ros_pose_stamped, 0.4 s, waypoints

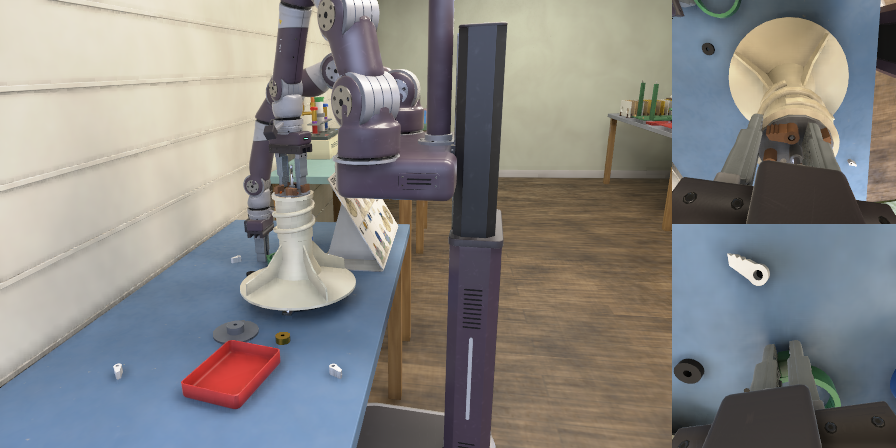R 468 -171 18, 0 0 -100, 5 -100 0, 13. L 286 9 290, -1 1 -100, -95 30 1, 43. Base. Camera -159 1135 548, 28 -92 -29, -96 -28 -4
right_pose: {position: {x: 0.4678, y: -0.1707, z: 0.0181}, orientation: {x: -1.000, y: -0.024, z: 0.000, w: 0.001}}
right_gripper: {position: 0.0130}
left_pose: {position: {x: 0.2860, y: 0.0086, z: 0.2895}, orientation: {x: 0.590, y: -0.807, z: -0.007, w: 0.003}}
left_gripper: {position: 0.0427}
base: {forward: 0.0000, left: 0.0000, turn_left: 0.000}

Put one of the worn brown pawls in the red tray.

right_pose: {position: {x: 0.4676, y: -0.1708, z: 0.0176}, orientation: {x: -1.000, y: -0.020, z: -0.003, w: -0.001}}
right_gripper: {position: 0.0383}
left_pose: {position: {x: 0.2864, y: 0.0084, z: 0.2894}, orientation: {x: 0.587, y: -0.810, z: -0.004, w: 0.002}}
left_gripper: {position: 0.0000}
base: {forward: 0.0008, left: -0.0006, turn_left: 0.000}
